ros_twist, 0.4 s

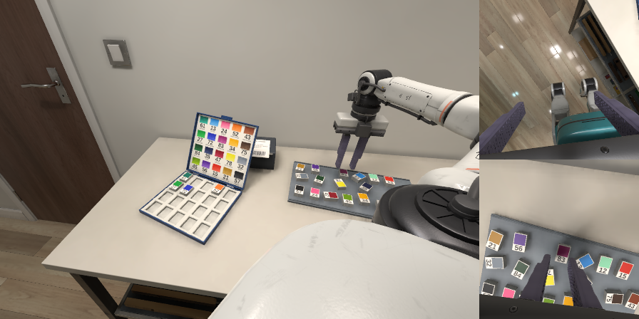R 163 -735 63, 0 1 -100, -90 -43 -1, 33. L 288 100 318, 0 0 -100, 0 -100 0, 128. Base. Head -55 35. Camera 121 -72 478, 47 -67 -57, -82 -57 0

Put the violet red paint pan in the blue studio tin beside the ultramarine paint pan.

right_twist: {linear: {x: -0.008, y: -0.030, z: -0.015}, angular: {x: 0.00, y: 0.00, z: -0.21}}
right_gripper: {position: 0.033}
left_twist: {linear: {x: 0.000, y: 0.000, z: 0.000}, angular: {x: 0.00, y: 0.00, z: 0.00}}
left_gripper: {position: 0.128}
cmd_vel: {linear: {x: 0.000, y: 0.000}, angular: {z: 0.000}}
head: {pan: 0.00, tilt: 0.00}
